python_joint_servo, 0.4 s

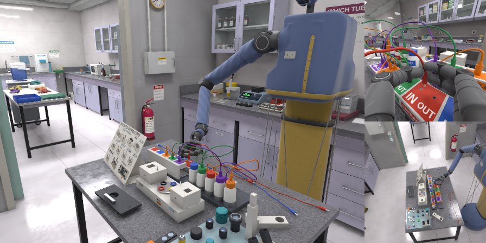R joints -4 60 -46 98 29 19 142, 664 -380 121, 86 50 -5, 50 -86 -4, 1, tips 0 -14 158, 15 6 160, -15 14 161. Torso joints 918. Base. Camera 1669 499 690, -71 -65 -27, -68 74 -1
arm.servo_j([-0.075, 1.048, -0.807, 1.717, 0.504, 0.332, 2.479])
arm.gripper.move(0.001)
arm.move_thumb(0.000, -0.014, 0.158)
arm.move_index(0.015, 0.006, 0.160)
arm.move_middle(-0.015, 0.014, 0.161)
torso.move(0.918)
base.move(0.000, 0.000, 0.000)

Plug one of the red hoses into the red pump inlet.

arm.servo_j([-0.086, 1.022, -0.801, 1.717, 0.530, 0.293, 2.460])
arm.gripper.move(0.000)
arm.move_thumb(0.000, -0.010, 0.157)
arm.move_index(0.015, 0.003, 0.158)
arm.move_middle(-0.015, 0.010, 0.159)
